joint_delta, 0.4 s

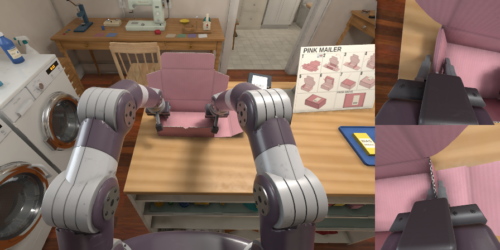R joints -8 35 19 78 -15 16 20, 639 -122 882, 54 1 -84, 1 -100 0, 6. L joints -8 32 21 77 -8 20 13, 629 116 899, 51 -3 -86, -4 -100 1, 34. Torso joints 609. Base. Head 0 47. Camera 20 0 1484, 68 0 -73, 0 -100 0

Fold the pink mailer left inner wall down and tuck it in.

R501503510494465489535494 L500507501495489500509499 B500500500 E500500
